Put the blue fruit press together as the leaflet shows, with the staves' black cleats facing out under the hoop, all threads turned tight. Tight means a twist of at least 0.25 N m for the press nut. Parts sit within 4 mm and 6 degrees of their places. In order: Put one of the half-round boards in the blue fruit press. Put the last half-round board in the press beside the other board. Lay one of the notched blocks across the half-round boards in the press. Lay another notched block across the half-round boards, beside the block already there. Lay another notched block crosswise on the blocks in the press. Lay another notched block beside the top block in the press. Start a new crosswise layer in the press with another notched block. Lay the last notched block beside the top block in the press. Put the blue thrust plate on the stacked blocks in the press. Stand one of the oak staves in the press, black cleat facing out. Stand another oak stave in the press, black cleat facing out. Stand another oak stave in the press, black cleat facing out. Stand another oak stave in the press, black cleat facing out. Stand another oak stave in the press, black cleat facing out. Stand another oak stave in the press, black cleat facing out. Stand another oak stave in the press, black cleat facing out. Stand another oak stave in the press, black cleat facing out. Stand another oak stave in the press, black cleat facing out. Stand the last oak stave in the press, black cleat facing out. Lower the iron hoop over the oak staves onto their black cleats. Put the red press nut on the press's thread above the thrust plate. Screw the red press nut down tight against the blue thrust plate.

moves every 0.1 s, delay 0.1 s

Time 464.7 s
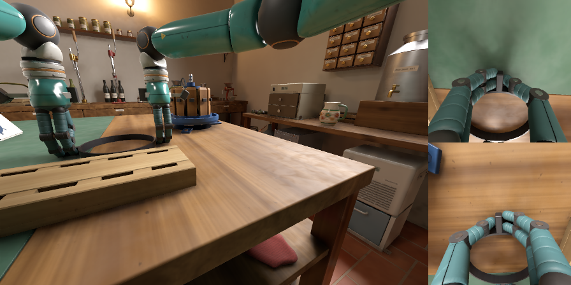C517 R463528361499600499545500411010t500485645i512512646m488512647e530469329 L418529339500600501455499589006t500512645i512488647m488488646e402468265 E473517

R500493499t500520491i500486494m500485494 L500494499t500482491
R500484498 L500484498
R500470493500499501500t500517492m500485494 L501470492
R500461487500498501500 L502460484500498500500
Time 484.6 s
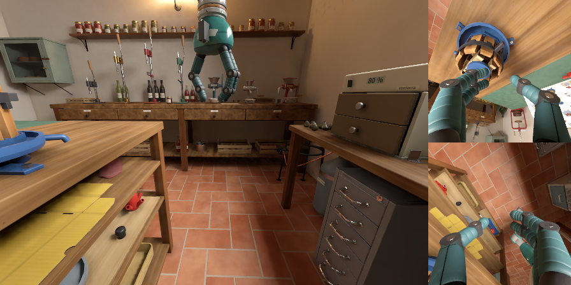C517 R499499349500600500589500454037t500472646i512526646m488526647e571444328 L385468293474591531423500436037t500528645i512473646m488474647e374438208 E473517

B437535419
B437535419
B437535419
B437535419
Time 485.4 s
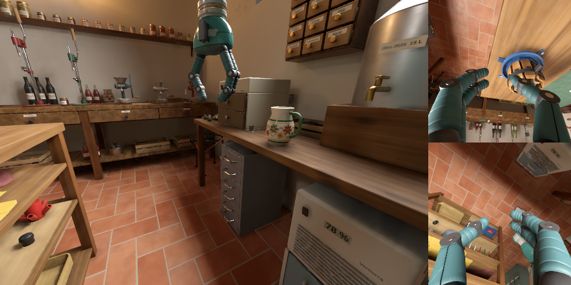C517 R499499349500600500589500454037t500472646i512526646m488526647e570444328 L385467293474591531423500436037t500528645i512473646m488474647e374438208 E473517

B449527435
B453525440
B457523445
B461520451
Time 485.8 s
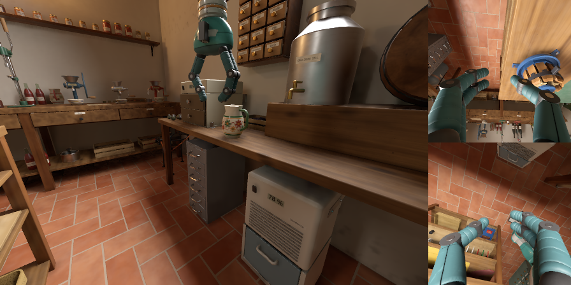C517 R499499349500600500589500454037t500472646i512526646m488526647e571444328 L385467293474591531423500436037t500528645i512473646m488474647e374438208 E473517

B467517458
B471514464
B477511471
B482509478
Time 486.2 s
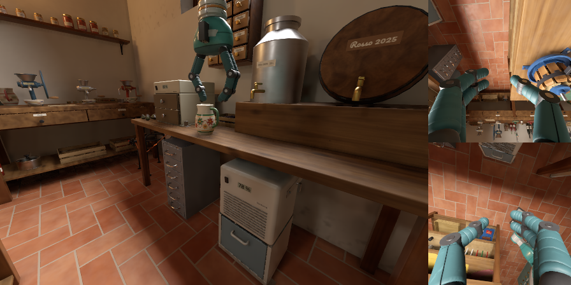C517 R499499349500600500589500454037t500472646i512526646m488526647e571444328 L385468293474591532423500436037t500528645i512473646m488474647e374438208 E473517

B488506485
B494503492
hold
hold
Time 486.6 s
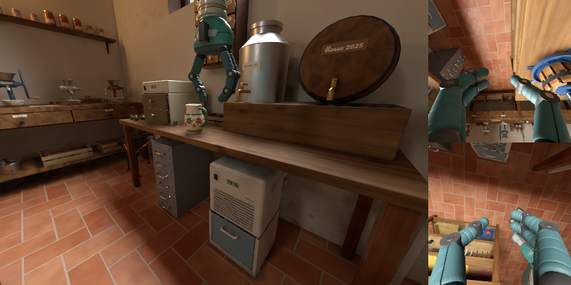C517 R499499349500600500589500454037t500472646i512526646m488526647e571444328 L385468293474591532423500436037t500528645i512473646m488474647e374438208 E473517

hold
hold
hold
B500502502
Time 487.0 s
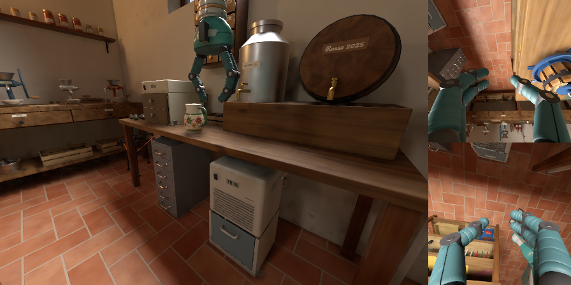C517 R499499349500600500589500454037t500472646i512526646m488526647e571444328 L385468293474591532423500436037t500528645i512473646m488474647e374438208 E473517

B499506509
B497512518
B496519526
B495525533
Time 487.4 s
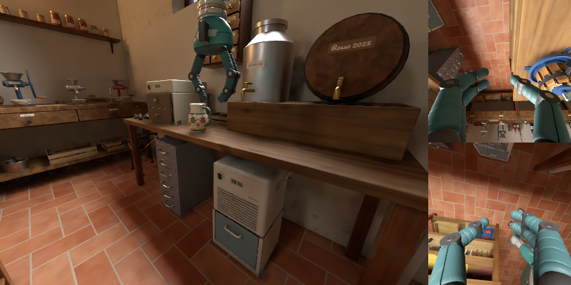C517 R499499349500600500589500454037t500472646i512526646m488526647e570444327 L385468293474591531423500436037t500528645i512473646m488474647e374438207 E473517

B494528539
B493531544
B493533546
B492535548
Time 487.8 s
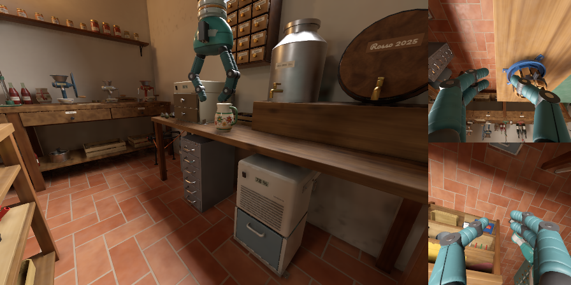C517 R499499349500600500589500454037t500472646i512526646m488526647e571444328 L385468293474591531423500436037t500528645i512473646m488474647e374438208 E473517

B492535548
B493533546
B493529542
B494526537
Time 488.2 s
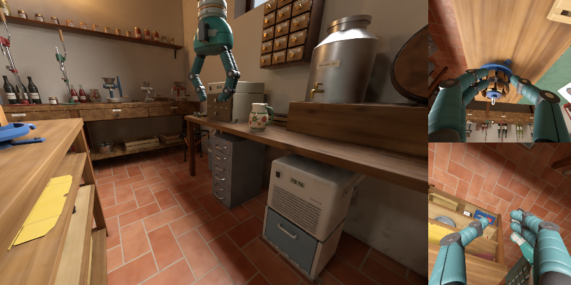C517 R499499349500600500589500454037t500472646i512526646m488526647e571444328 L385468293474591532423500436037t500528645i512473646m488474647e374438208 E473517

B495522530
B497517523
B498510515
B499504507
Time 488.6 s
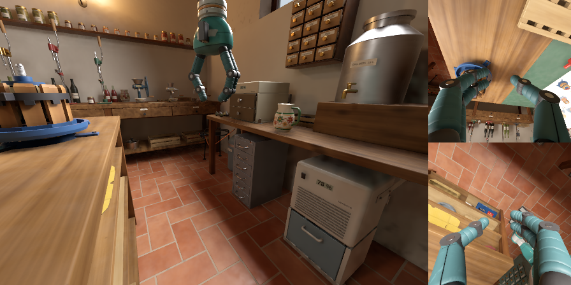C517 R499499349500600500589500454037t500472646i512526646m488526647e570444328 L385468293474591532423500436037t500528645i512473646m488474647e374438207 E474517

hold
hold
hold
hold
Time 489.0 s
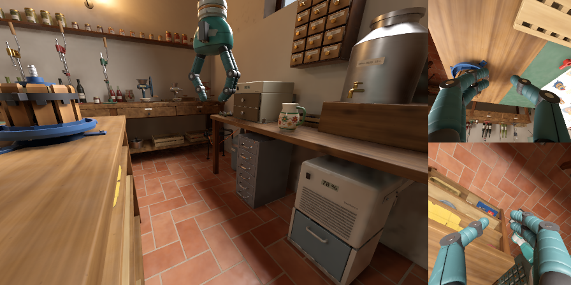C517 R499499349500600500589500454037t500472646i512526646m488526647e571444328 L385468293474591532423500436037t500528645i512473646m488474647e374438208 E473517

hold
hold
E501500
E513500
E538500
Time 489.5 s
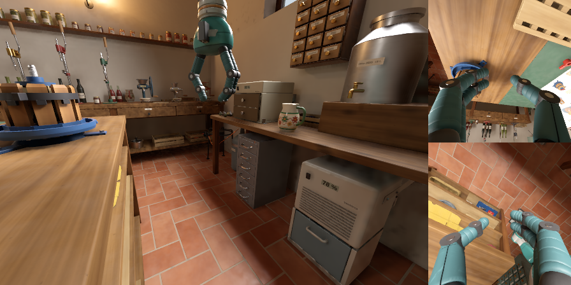C517 R500499349500600500589500454037t500472646i512526646m488526647e571444327 L385468293474591532423500437037t500528645i512473646m488474647e374438208 E474517

E570500
E602500
E628500
E645500
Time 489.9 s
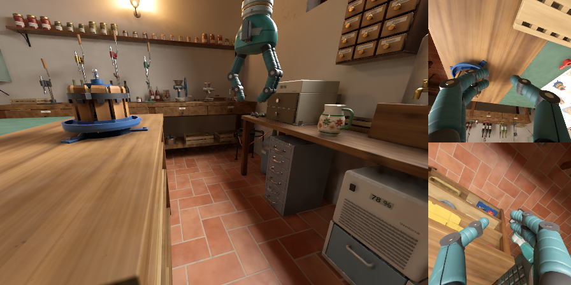C517 R529499346500600500575500434037t500472646i512526646m488526647e593444307 L404468319483591537410500457037t500528645i512473646m488474647e373438239 E488517

E651500
E645500
E628500
E602500
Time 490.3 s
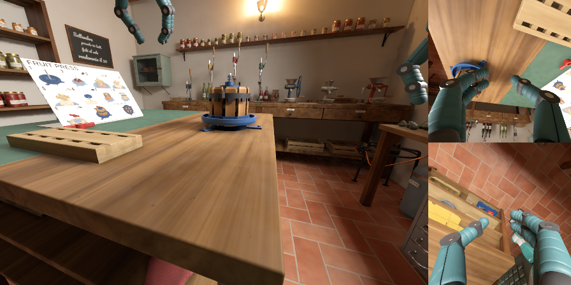C517 R592499306500600500521500402037t500472646i512526646m488526647e621444237 L476468358508591540402500519037t500528645i512473646m488474647e403438313 E524517

E568500
hold
hold
hold
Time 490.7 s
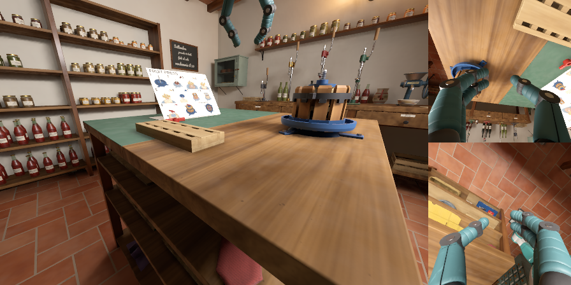C517 R614499268500600500484500401037t500472646i512526646m488526647e616444193 L524468358522591535415500553037t500528645i512473646m488474647e440438342 E545517

hold
hold
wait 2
L494504507t500509500i500492500m500491500
L488510516
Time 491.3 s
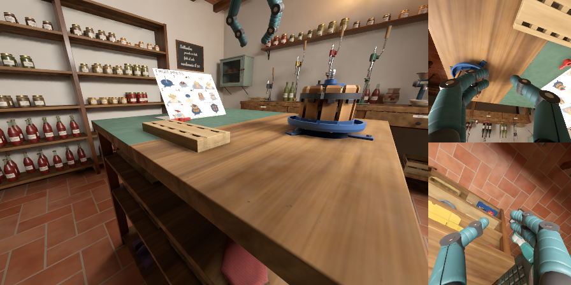C517 R614499267500600500483500401037t500472646i512526646m488526647e615444192 L525468358522591534416500554037t500528645i512473646m488474647e441438343 E546517

L479517527t500507500
L471522536
L466526543
L464528545
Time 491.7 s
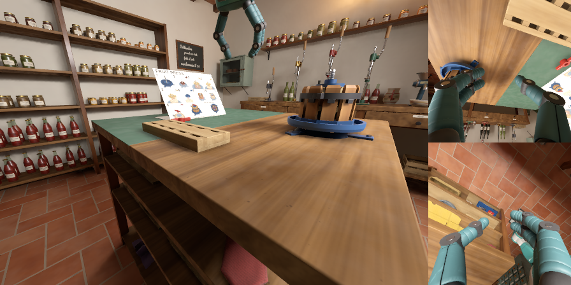C517 R614499267500600500483500401037t500472646i512526646m488526647e615444192 L517474369522591534416500554053t500536645i512466646m488466647e432442342 E546517

L464528545
L464527545
L464528545
L464528546
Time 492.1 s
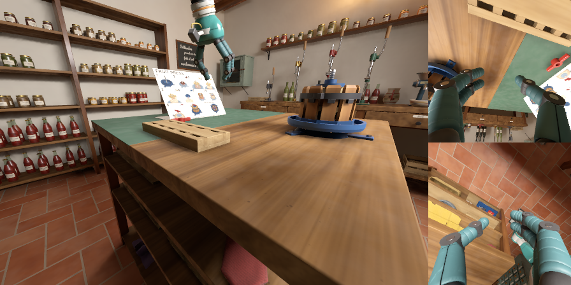C517 R614499267500600500483500401037t500472646i512526646m488526647e615444192 L502487389522591534416500554053t500536645i512466646m488465647e421445338 E546517

L464528546
L464528545
L465527545
L465528546500500500500e510507506
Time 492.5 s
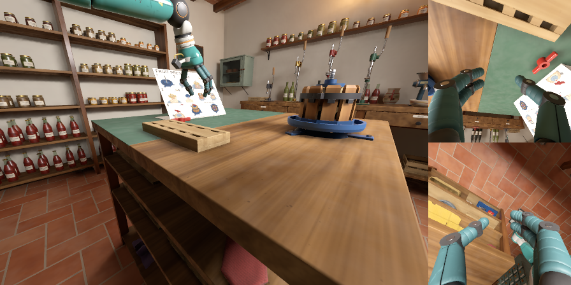C517 R614499267500600500483500401037t500472646i512526646m488526647e615444192 L486499410522591534416500554053t500536645i512466646m488465647e419448337 E546517

L466527544
L468524542
L470523537
L476518531
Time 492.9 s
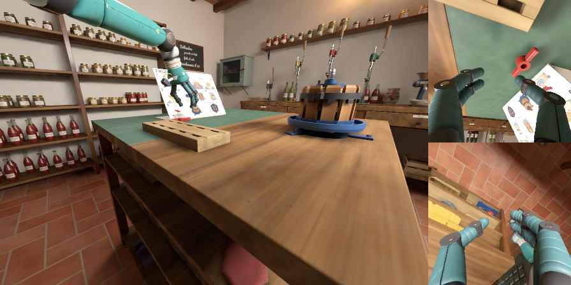C517 R614499267500600500483500401037t500472646i512526646m488526647e615444192 L471511429522592533416500554053t500536645i512466646m488465647e425452342 E546517

L484512522501499500500
L490508514
L494504507
hold
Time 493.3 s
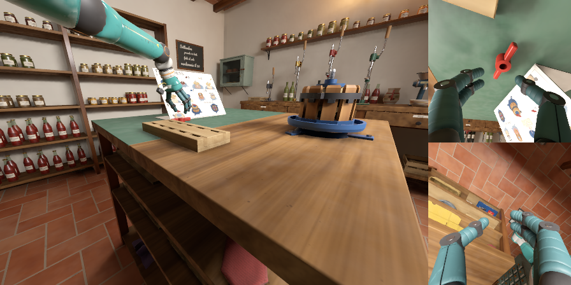C517 R614499267500600500483500401037t500472646i512526646m488526647e615444192 L463518440522591534416500553053t500536645i512466646m488465647e435460346 E546517

hold
L500500501500500500500
hold
hold
